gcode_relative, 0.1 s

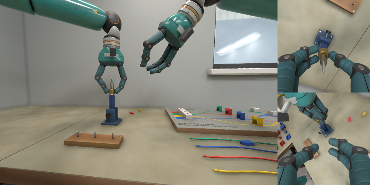R 515 19 184, 19 65 -74, 75 -58 -32, 19, tips 0 -19 146, 12 18 147, -12 17 146. L 558 156 109, 0 1 -100, -37 93 1, 19, tips 0 19 145, 12 -18 146, -12 -16 147. Base. Camera 188 11 121, 99 12 -6, 12 -99 0

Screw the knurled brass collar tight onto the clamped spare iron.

T1 G91 G1 X0.0 Y0.0 Z0.0 A0.0 B0.0 C0.0 S19.4
T2 G91 G1 X0.0 Y0.0 Z0.0 A0.0 B0.0 C-2.0 S15.3
T2 M100 (index) 0.0 2.3 -0.3
T2 M100 (middle) 0.0 2.1 0.1
